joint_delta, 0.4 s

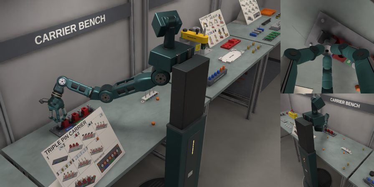R joints -39 60 53 32 -88 132, 516 426 87, 0 1 -100, 6 -100 -1, 14, tips 0 -15 152, 13 8 152, -14 8 152. Torso joints 630. Base. Camera -882 1165 1174, 59 -62 -52, -73 -69 -1

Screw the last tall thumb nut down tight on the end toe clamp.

R472455604330556783501t500499500i499500500m501500500 B500500500
